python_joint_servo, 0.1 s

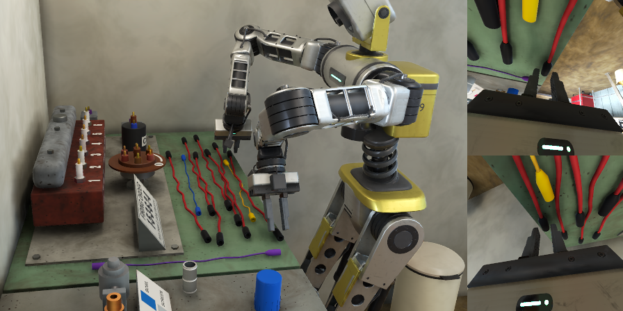R joints 100 48 -129 124 -108 92 -8, 327 -309 30, -3 -54 -84, 100 -5 0, 23. L joints 94 29 -123 125 -97 95 13, 288 210 30, -6 54 -84, -99 -11 0, 24. Torso joints 437. Base. Camera 571 1270 608, -15 -92 -35, -99 14 4
right.servo_j([1.739, 0.832, -2.259, 2.159, -1.892, 1.614, -0.144])
right.gripper.move(0.023)
left.servo_j([1.649, 0.503, -2.143, 2.179, -1.697, 1.657, 0.234])
left.gripper.move(0.024)
torso.move(0.437)
base.move(0.000, 0.000, 0.000)

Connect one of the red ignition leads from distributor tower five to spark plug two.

right.servo_j([1.684, 0.842, -2.224, 2.147, -1.925, 1.627, -0.145])
left.servo_j([1.630, 0.497, -2.158, 2.171, -1.723, 1.645, 0.235])
torso.move(0.434)
